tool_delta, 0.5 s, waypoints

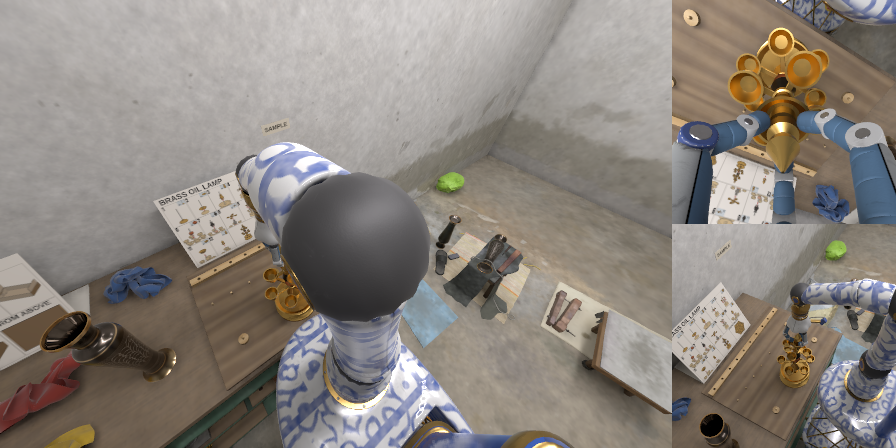R -144 507 346, 0 100 0, -82 0 -57, 28, tips 0 -23 147, 19 11 146, -19 11 146. Base. Camera 826, 0 75 66, 100 0 0

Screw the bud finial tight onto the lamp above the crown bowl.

R501500500500500470477t500526486i470482479m530483480 B500500500
